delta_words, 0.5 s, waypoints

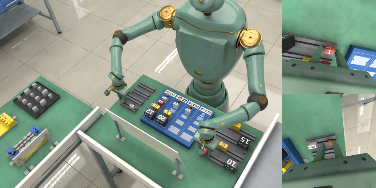R -264 1276 1038, 1 100 0, -79 0 61, 26. L 170 1293 679, 0 100 1, -78 0 62, 43. Base. Camera 1333, -9 76 64, 99 12 0

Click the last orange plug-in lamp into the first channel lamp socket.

R right 0 L down 6 close 40
